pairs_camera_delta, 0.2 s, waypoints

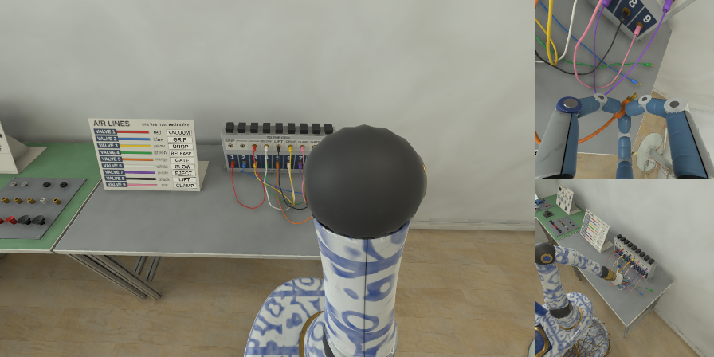R 226 37 746, 26 12 96, 96 -11 -25, 9, tips 0 -14 132, 8 5 129, -12 7 132. Base. Head 0 48. Camera 1595, 0 -67 -74

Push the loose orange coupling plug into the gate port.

position x=-8 y=-29 z=+10 rotation rx=+3.0 ry=-4.6 rz=-6.6 grip=-9 thumb thumb_x=+0 thumb_y=+9 thumb_z=-6 index index_x=-4 index_y=-2 index_z=-1 middle middle_x=+11 middle_y=-11 middle_z=-11 | base forward=+0 left=+0 turn_left=+0.0
